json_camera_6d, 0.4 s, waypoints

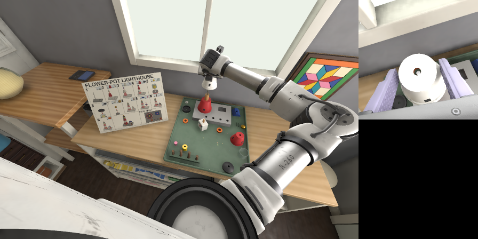R 168 -231 712, 24 -7 97, 95 24 -22, 60. Base. Camera 696, 0 -63 -78
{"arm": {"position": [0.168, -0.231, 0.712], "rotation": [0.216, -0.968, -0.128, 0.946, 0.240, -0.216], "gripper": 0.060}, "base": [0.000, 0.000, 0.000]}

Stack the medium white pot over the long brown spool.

{"arm": {"position": [0.169, -0.189, 0.769], "rotation": [0.217, -0.968, -0.129, 0.946, 0.241, -0.216], "gripper": 0.052}, "base": [0.000, 0.000, 0.000]}
